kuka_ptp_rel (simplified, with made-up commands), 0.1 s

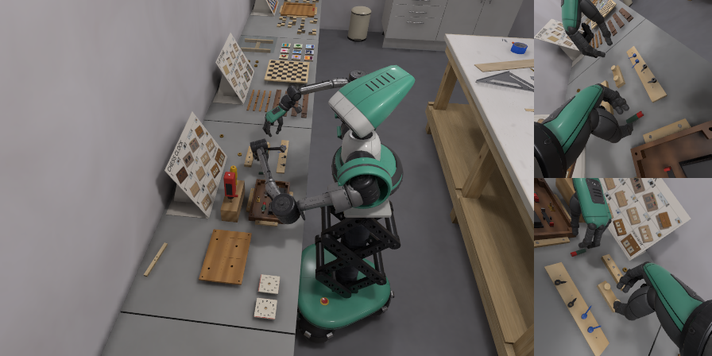R joints 83 104 -78 129 91 -51 1, 397 -340 996, 1 -1 -100, 90 43 0, 24, tips 15 27 124, 24 66 126, 6 66 125, -10 40 66, -21 39 60. L joints 72 10 -72 88 77 -67 -17, 428 -154 939, -1 1 -100, -4 100 1, 26, tips 15 -26 124, 24 -67 126, 6 -67 125, -10 -40 66, -21 -39 60. Torso joints 267. Base. Camera 305 1241 2155, 6 -73 -68, -100 -8 1

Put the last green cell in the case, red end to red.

R: PTP_REL {A1 -0.02, A2 0.06, A3 -0.03, A4 -0.01, A5 0.06, A6 0.06, A7 -0.10}
R: GRIP(24.4)
L: PTP_REL {A1 0.00, A2 -0.89, A3 -0.21, A4 -0.96, A5 -0.24, A6 0.23, A7 -0.05}
L: GRIP(25.6)
